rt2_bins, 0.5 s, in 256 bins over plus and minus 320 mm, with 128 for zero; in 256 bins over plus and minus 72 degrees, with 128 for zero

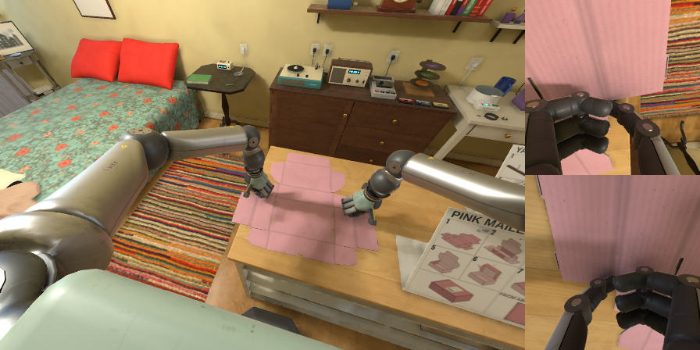R 604 -238 841, 12 1 -99, -19 98 -2, 0, tips 0 0 145, 23 11 108, 0 11 108, -23 11 108. L 604 172 837, 13 0 -99, 20 98 3, 0, tips 0 -1 144, 23 -11 108, 0 -12 108, -23 -11 108. Base. Head 15 49. Camera 127 20 1528, 63 17 -76, 26 -97 0

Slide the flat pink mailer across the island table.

0 129 128 129 128 128 128 255 128 128 128 128 128 128 128 128 128 128 128 128 128 128 128 128 128 128 255 128 128 128 128 128 128 128 128 128 128 128 128 128 128 128 128 128
